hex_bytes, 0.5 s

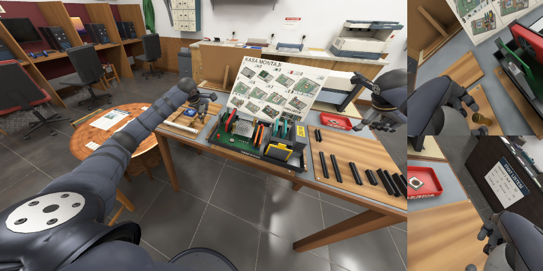R 613 340 394, -1 100 0, 99 0 14, 25, tips 17 19 106, 16 75 108, 6 44 74, -10 40 66, -21 39 60. L -3 411 588, 0 100 -1, -43 0 -91, 14, tips 15 -26 124, 15 -67 125, 7 -44 75, -10 -40 66, -22 -39 60. Base. Camera 1261, 0 68 73, 100 0 0

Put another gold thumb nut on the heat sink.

800800800800800800BC3800800800800800800800800800800800800800800800800800800800800800F7E80079B80180E8627FB800800800800800800800800800800800800
